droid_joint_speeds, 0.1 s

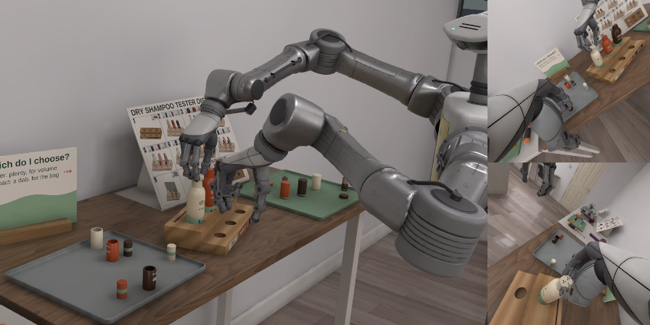R joints 103 38 -93 91 111 -37 -6, 679 67 1017, 1 2 -100, 30 95 2, 21, tips 15 31 134, 25 69 135, 7 69 135, -11 46 60. L joints 17 89 -2 140 78 -69 39, 497 351 1052, 0 0 -100, -94 34 -1, 57, tips 13 -14 134, 26 -87 135, 7 -87 135, -11 -43 71. Torso joints 679. Base. Camera 214 1503 1497, 23 -93 -28, -96 -26 7

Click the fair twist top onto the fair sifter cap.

[0.02, 0.02, 0.02, 0.02, 0.01, -0.02, 0.01, 0.94, 0.000, 0.000, 0.000, 0.000, 0.000, 0.000, 0.000, 0.000, 0.000, 0.000, 0.000, 0.000, -0.02, 0.01, 0.02, 0.01, 0.00, 0.00, 0.01, 0.45, 0.000, 0.000, 0.000, 0.000, 0.000, 0.000, 0.000, 0.000, 0.000, 0.000, 0.000, 0.000, 0.000, 0.000, 0.000, 0.00]
